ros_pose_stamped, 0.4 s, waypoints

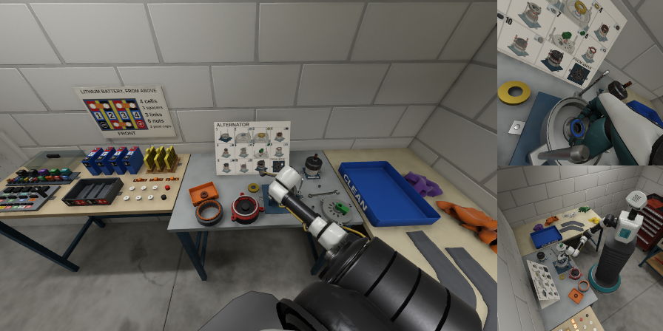R 417 -535 70, 1 -2 -100, 57 -82 2, 21, tips 15 22 124, 15 70 125, 7 44 63, -10 42 56, -22 42 51. Base. Head -37 41. Camera 58 -57 733, 60 -45 -66, -60 -80 0
pose: {position: {x: 0.4167, y: -0.5350, z: 0.0695}, orientation: {x: 0.954, y: 0.300, z: 0.003, w: 0.011}}
gripper: {position: 0.0206}
thumb: {thumb_x: 0.0147, thumb_y: 0.0215, thumb_z: 0.1241}
index: {index_x: 0.0147, index_y: 0.0699, index_z: 0.1253}
middle: {middle_x: 0.0066, middle_y: 0.0445, middle_z: 0.0632}
ring: {ring_x: -0.0098, ring_y: 0.0423, ring_z: 0.0565}
little: {little_x: -0.0219, little_y: 0.0415, little_z: 0.0514}
base: {forward: 0.0000, left: 0.0000, turn_left: 0.000}
head: {pan: -0.647, tilt: 0.722}

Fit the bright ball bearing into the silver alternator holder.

pose: {position: {x: 0.4168, y: -0.5346, z: 0.0662}, orientation: {x: 0.954, y: 0.300, z: 0.003, w: 0.011}}
gripper: {position: 0.0052}
thumb: {thumb_x: 0.0158, thumb_y: 0.0363, thumb_z: 0.1212}
index: {index_x: 0.0167, index_y: 0.0557, index_z: 0.1218}
middle: {middle_x: 0.0066, middle_y: 0.0446, middle_z: 0.0632}
ring: {ring_x: -0.0099, ring_y: 0.0416, ring_z: 0.0570}
little: {little_x: -0.0212, little_y: 0.0407, little_z: 0.0519}
